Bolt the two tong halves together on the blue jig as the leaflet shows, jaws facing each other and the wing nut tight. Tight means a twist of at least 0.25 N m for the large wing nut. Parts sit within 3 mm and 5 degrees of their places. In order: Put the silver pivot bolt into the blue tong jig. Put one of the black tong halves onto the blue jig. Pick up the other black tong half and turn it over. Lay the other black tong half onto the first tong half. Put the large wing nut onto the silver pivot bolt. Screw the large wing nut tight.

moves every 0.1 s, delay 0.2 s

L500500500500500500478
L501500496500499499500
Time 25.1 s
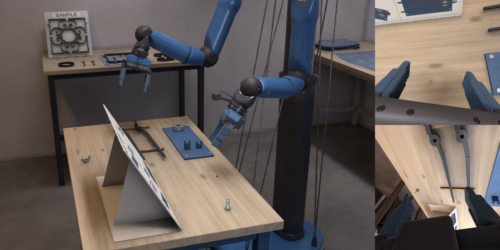C520 R442634737480589460592531524094e522611791 L522657643444580480492519598094e609618714

L503500489501498499460
L505501477501496497463
L507503465501494494469
L510505455501492492500
L512507447500491491500
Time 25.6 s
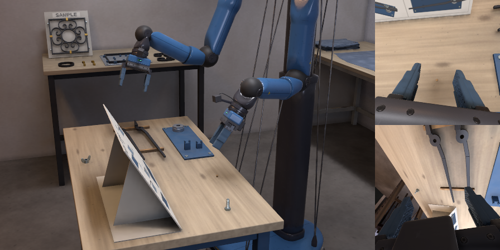C520 R442634737480589460592531524094e522611791 L523657636447582479488518598051e606618711

L512509443500489493500
L512512442502488496500
L511515443505487500500
L510518446508486505500
L509518451508487506500
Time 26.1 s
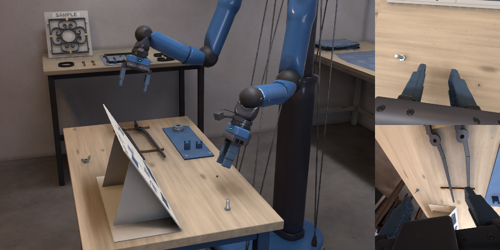C520 R442634737480589460592531524094e522611791 L530663606462588473472517594042e595615693

L507517457507488505500
L505513468505491504500
L504509479503494502500
L503505489502496501500
hold
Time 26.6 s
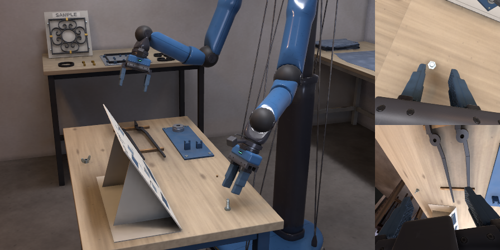C520 R442634737480589460592531524094e522611791 L534672583459588477452501588042e589605670

hold
hold
L499501500500500500490
L497506498
L495511497499500499500
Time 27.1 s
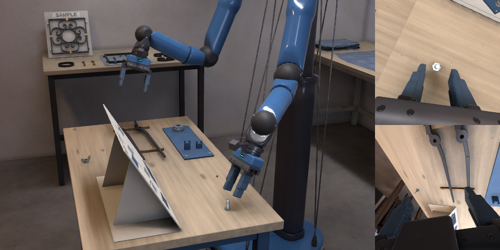C520 R442634737480589460592531524094e522611791 L534672582459588477450500586042e588603667

L493516496
L493518496
L495515497
L498509499
L499503500
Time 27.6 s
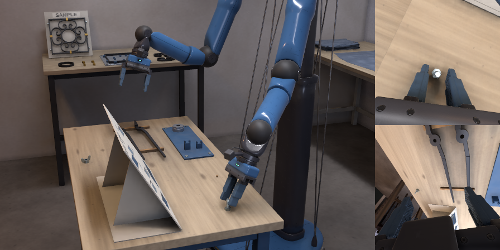C520 R442634737480589460592531524094e522611791 L531680580460589476450501586032e585599662

hold
hold
hold
L500500500500500500468
hold
hold
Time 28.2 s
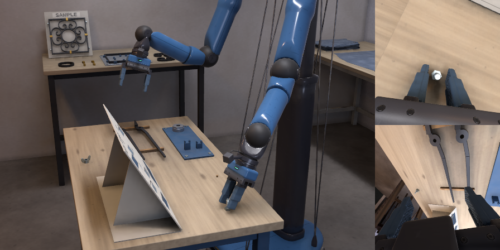C520 R442634737480589460592531524094e522611791 L530682580460588476450501586032e584598660

hold
hold
hold
hold
hold
L501499500
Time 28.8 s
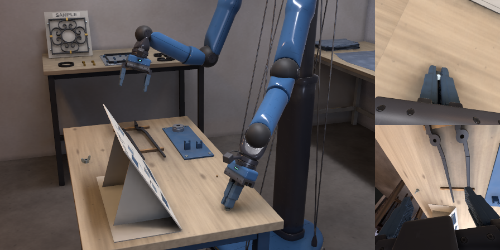C520 R442634737480589460592531524094e522611791 L530682579460588476450501586008e584598660

L500494500
L500488501
L500480505
L499473510
L498471521500502500500
L497474532499503499500
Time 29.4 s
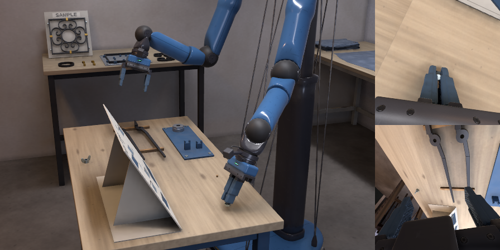C520 R442634737480589460592531524094e522611791 L530677580460588476449501586008e585601664

L495481542498505497500
L494488549496507495500
L494494554495510493500
L495498555494512492500
L495500555494513492500
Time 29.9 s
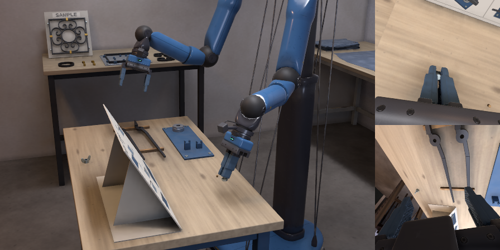C520 R442634737480589460592531524094e522611791 L528665599462589475456506590008e590611683

L494500556494513492500
L494499556495514493500
L494499556497514495500
L494499556498514497500
L494498556499514498500
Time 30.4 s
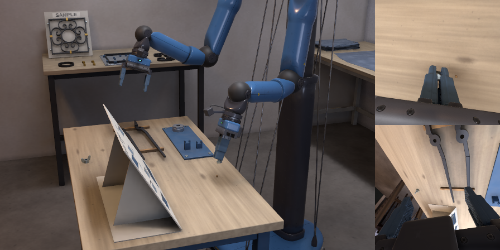C520 R442634737480589460592531524094e522611791 L525664629470591473480522596008e598617703

L493498557501515498500
L492499557502515499500
L493499558502516500500
L493499558502516500500
L492499558502517500500
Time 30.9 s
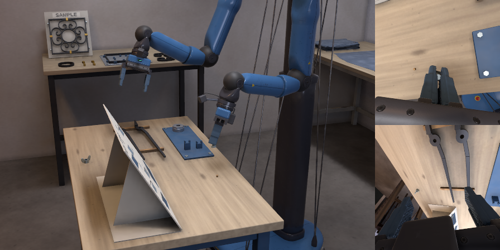C520 R442634737480589460592531524094e522611791 L522662660467592480508524597008e609618713

L492499558502518500500
L493498558502518500500
L494498557501519500500
L494499552500518500500
L494499545499516500500
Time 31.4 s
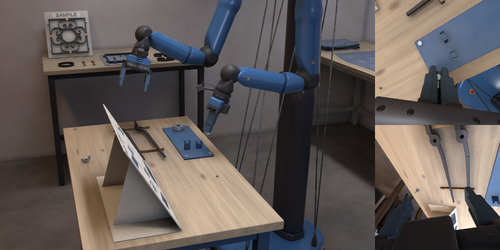C520 R442634737480589460592531524094e522611791 L518662692463593493538522590008e617617715

L496499534499512500500
L497500522500508500500
L498500511500504500500
hold
hold
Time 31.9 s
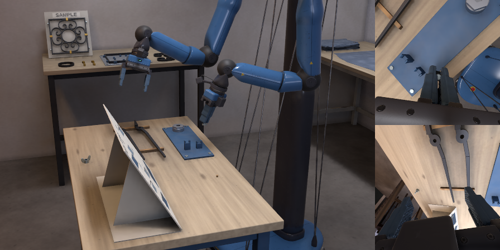C520 R442634737480589460592531524094e522611791 L516661713462593500559524577008e617617713

hold
B501501497
L500500500 B504504489
B508509477
B512514465
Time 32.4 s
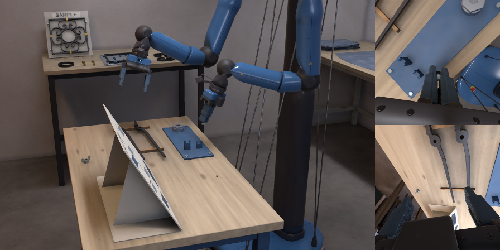C520 R442634738480589460592531523094e522611791 L515661714462593501561524576008e616617712

B516518454
B519521445
B522523437
B524525431
B526527426
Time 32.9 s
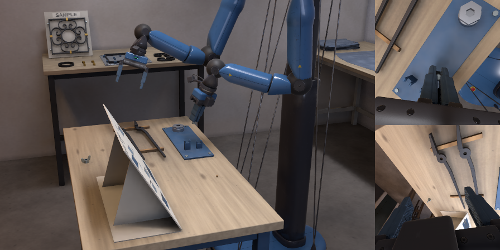C520 R436634752473589464595531508094e523611792 L504661716463593507573524565008e605617699

B527528424
B527528424
B526527426
B525526430
B522523437
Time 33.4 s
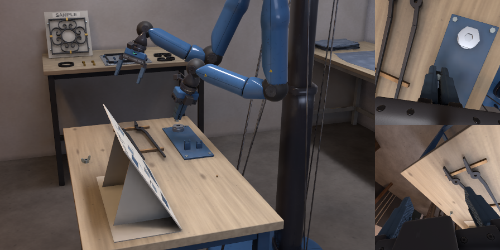C520 R431634778464589473593531481094e526611792 L486661725467593517588524541008e579617680

B519520445
B516517454
B512514464
B507509476
B503504489
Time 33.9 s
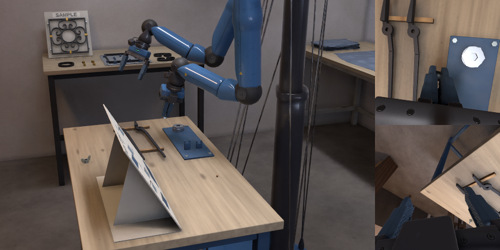C520 R433634799459589481587531461094e528611791 L475661735471593524595524522008e555617671

hold
hold
hold
hold
hold
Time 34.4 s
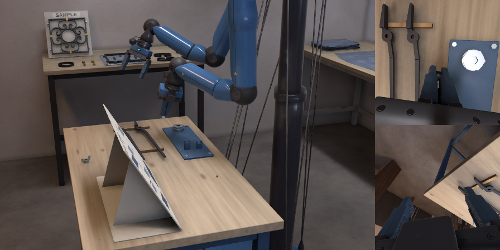C520 R434634802459589482585531459094e529611791 L474661737472593525595524519008e550617670

hold
hold
R501499500
hold
R501500500500500500481
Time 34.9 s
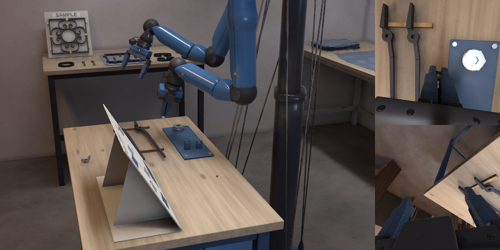C520 R433634801459589482586531459094e529611791 L474661736472593525595524519008e550617670

R502502500502497500500 L504501503502499498500
R504505499506493501463 L509503508506496496500
R509510497511486502500 L516507514510494494500
R515515496517479503460 L524511518513492491500
R520519495521473503464 L527514519513492491500
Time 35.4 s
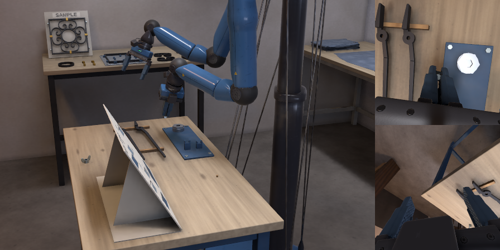C520 R435636801459590485588534468083e530612791 L477662739474592529595519524008e551617669

R522521495524470502500 L524516517510494492500
R520521496523471501500 L518516512507497495500
R517518496520475500500 L511514507
R512513497514482499500 L505509503501500499500
R507508498509489499500 L501505501
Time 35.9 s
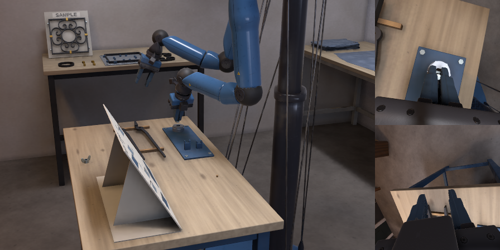C520 R446646799459591501587538530040e543616785 L488670747482588543593501536008e554617665

R503503500504495500500
L500500500
R501500500500500500500
hold
hold
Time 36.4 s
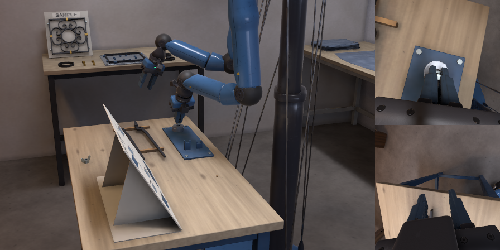C520 R448649798459591506582534547040e549617784 L489672748483588544593500536008e554617664

L500501500
L500502502
L499503502
L499504502499499500500
L500504501
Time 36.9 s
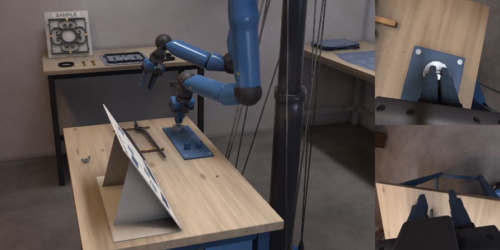C520 R448649798459591506582534547040e549617784 L489673749483588544593500536008e554617665

L500505500
L500505500
L500504500
hold
hold
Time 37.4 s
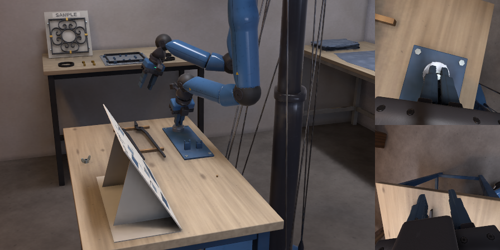C520 R448649798459591506582534547040e549617784 L489676749483589543593501537008e553617665

L500501500500500500518
hold
hold
hold
L501500500500500500511
L501497499
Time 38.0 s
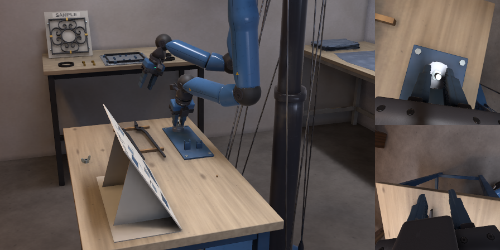C520 R448649798459591506582534547040e549617784 L489676749482589543593501537026e553617665

L502492497500501500504
L500485495500500500500
L498480492
L491478489499499500500
L481480486498499501500
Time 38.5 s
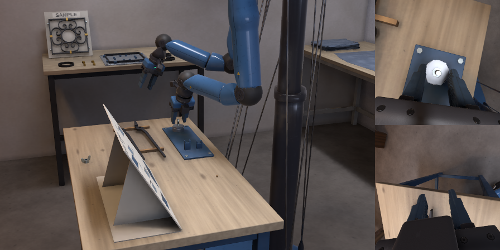C520 R449649798459591506582534547040e549617784 L489672747482589543593501537040e554616664

L467485484497499502500
L455492483495499503500
R499500500 L448500483495499503500
L445505483496498502500
L446510484499498500500
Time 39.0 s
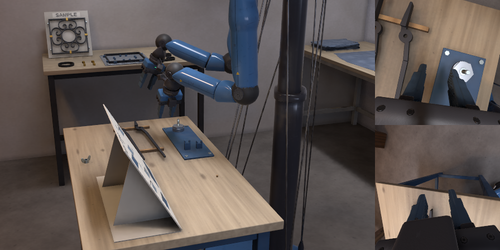C520 R449649798459591506582534547040e549617784 L472664739479590538592506538040e551617670

L447513485502498498500
L452514486503498497500
L459513488503498497500
L470511491502499498500
L481507494
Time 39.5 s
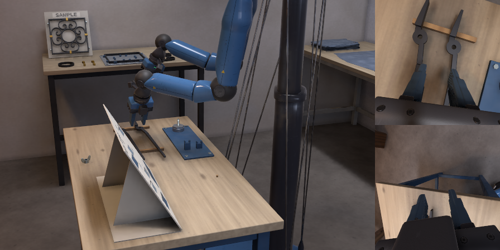C520 R448649798459591506582534547040e548617784 L444670730481590539591502541040e533617680

L490503497
L497501499500500500500
hold
hold
L500505501500499500492
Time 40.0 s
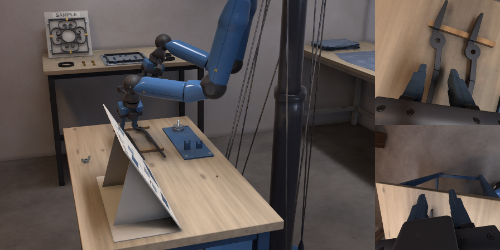C520 R448649798459591506582534547040e548617784 L437673728482590540591500541040e524616681

L499512503
L497518504
L497520505
L498515504
L499509502
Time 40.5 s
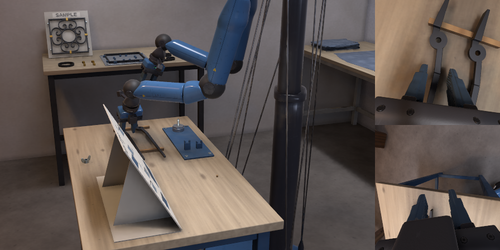C520 R448649798459591506582534547040e548617784 L436679729482590540591500542032e523615682

hold
hold
hold
L500500500
L500500500500500500468
hold
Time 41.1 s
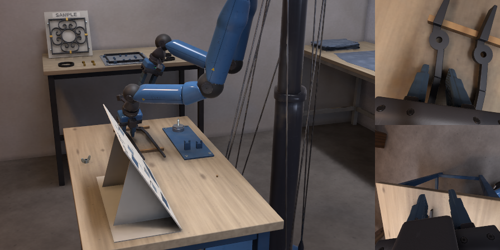C520 R448649798459591506582534547040e548617784 L436683730482590540591500542032e521615683

hold
hold
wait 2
L500499500
L500495500
L501489500
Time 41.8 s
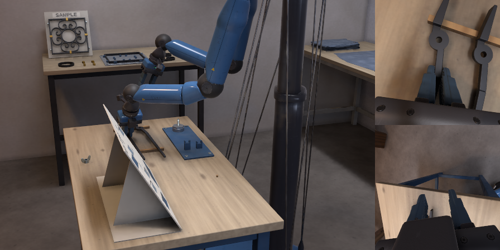C520 R448649798459591506582534547040e548617784 L436683730482590540591500542013e521615683

L503480501
L507472501
L516470501
L526473502
L535480504
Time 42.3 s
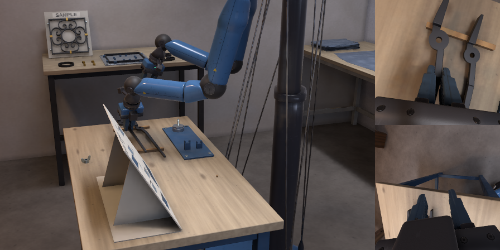C520 R448649798459591506582533547040e548617784 L438673730481590540591500542013e524615682

L542487504
L547493504
L550497504
L550499505
L550500505
